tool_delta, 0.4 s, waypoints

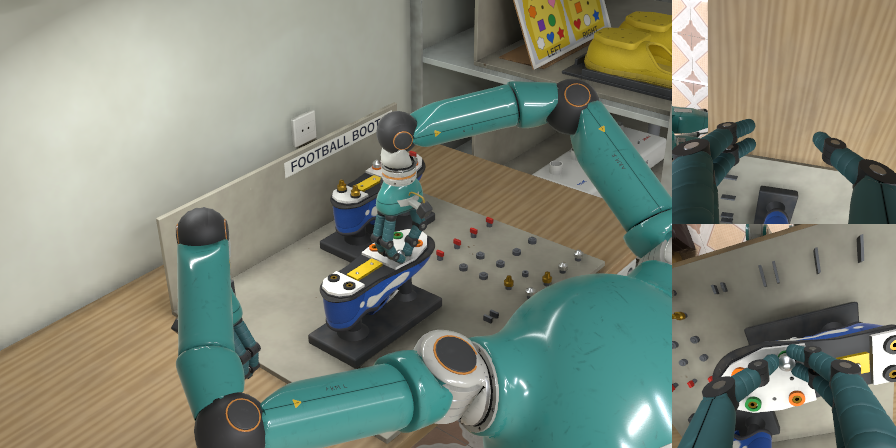R 71 906 1451, 1 100 0, -81 1 -58, 9, tips 0 -13 146, 12 11 146, -12 15 146. L -219 899 1138, 1 100 1, -82 0 58, 62, tips 0 40 145, 12 -39 146, -12 -39 147. Base. Camera 1076, -3 50 86, 100 5 0

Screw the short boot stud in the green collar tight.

R498502500497500434510t500495500i500506500m500506500 L500500500500500500501t500500500i500500500m500500500 B500500500
